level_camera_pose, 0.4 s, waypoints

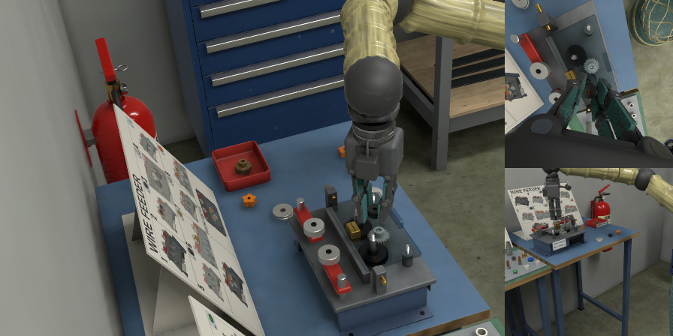R 108 834 953, 0 100 0, 93 0 -38, 20. Camera 1009, -7 61 79, 99 11 0
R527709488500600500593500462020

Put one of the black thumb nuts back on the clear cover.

R539714479500600500598500478000
